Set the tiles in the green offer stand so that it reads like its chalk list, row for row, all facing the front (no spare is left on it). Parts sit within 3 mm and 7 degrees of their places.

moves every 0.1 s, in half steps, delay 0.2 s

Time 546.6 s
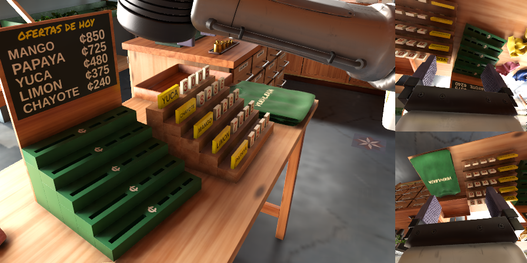C529 R570535506500600500453500412094e636503552 L499543437500600500454500411094e489508357

hold
B500500495
B500500483
B500500467
B500500452
B500500441
B500500435
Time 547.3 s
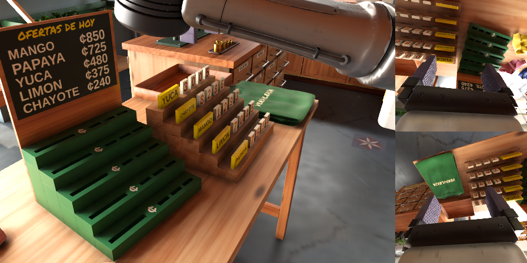C529 R579535510500600500445500416094e649503549 L502543448500600500446500416094e486508369

B500500432
B500500435
B500500441
B500500452
B500500467
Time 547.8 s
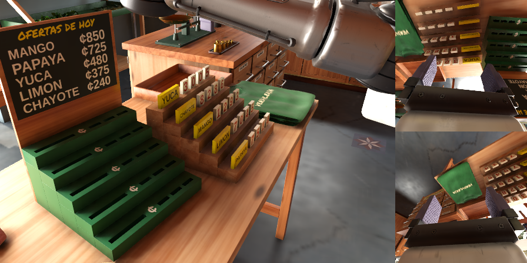C529 R606535516500600500427500432094e684503537 L517543475500600500427500432094e481508402

B500500483
hold
hold
hold
hold
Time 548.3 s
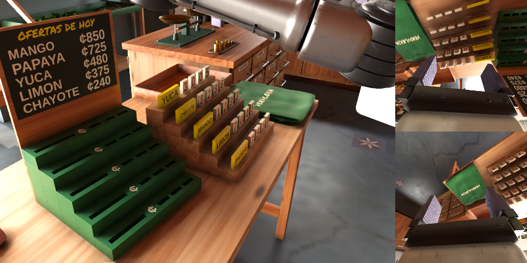C529 R613535517500600500422500437094e692503533 L521543481500600500423500437094e481508411

L500504498500502500460
L492522492500514500460
L482546484500530500460
L471578474500550500500
L465602465500564500460
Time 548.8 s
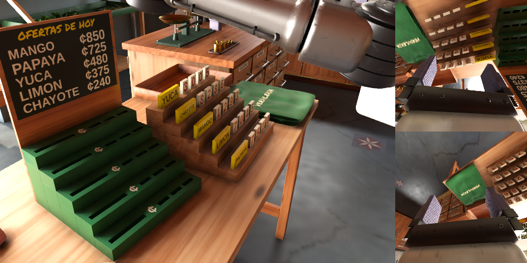C529 R613535517500600500422500437094e692503533 L519548479500600500416500446093e479511409

L460614460500570500460e475564446
L460614460500572500460e479558445
L460610460500572500460e485554450
Re502504500 L463604463500568500465e489548453
L470592468500558500500
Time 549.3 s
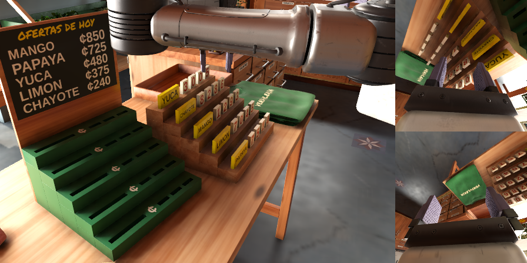C529 R613535517500600500422500437094e692503533 L509578469500600500400500508048e474528395

L476570477500548502500
L485550489500532502500
L495534495500518500500
L500516498
hold
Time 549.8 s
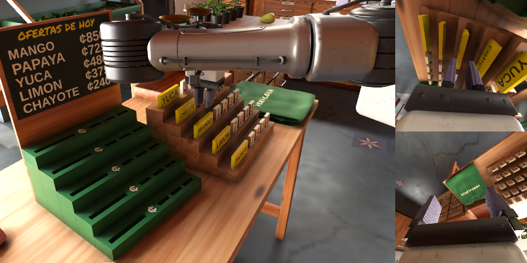C529 R613535517500600500422500437094e692503533 L504596463500600500411500546022e473536389

hold
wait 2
L500522502
L498546502500502500500
L500552502
L500544500500500500478
